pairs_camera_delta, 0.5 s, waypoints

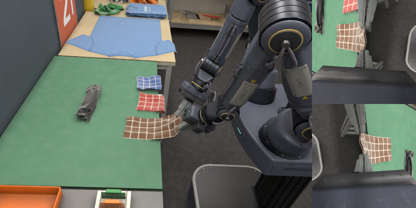R 94 39 986, -55 82 16, -81 -47 -35, 3. L 99 89 922, -55 36 76, 81 46 37, 2. Base. Camera 1443, 7 -79 -61

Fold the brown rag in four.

R: position x=+24 y=-17 z=-11 rotation rx=+0.2 ry=+8.1 rz=-10.8 grip=-3 | L: position x=+26 y=-15 z=-11 rotation rx=+0.0 ry=+8.4 rz=-10.5 grip=-2 | base forward=+0 left=+0 turn_left=+0.0
